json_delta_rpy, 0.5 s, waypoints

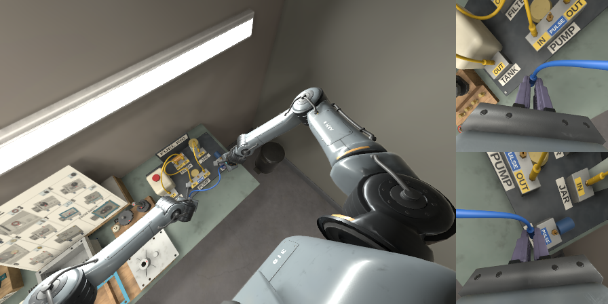R 445 -221 64, 30 19 -94, 94 -24 25, 13. L 418 51 83, 35 -5 -94, -77 -59 -25, 13. Base. Camera 205 -40 921, 31 -27 -91, -67 -75 0

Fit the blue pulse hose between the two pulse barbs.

{"right": {"position": {"x": 25.3, "y": -19.4, "z": 16.7}, "rotation": {"roll": 19.6, "pitch": -2.5, "yaw": -10.4}, "grip": 0.00}, "left": {"position": {"x": 36.8, "y": -77.2, "z": 6.5}, "rotation": {"roll": -16.7, "pitch": -9.7, "yaw": 12.2}, "grip": 0.00}, "base": {"forward": -0.1, "left": 0.0, "turn_left": 0.0}}
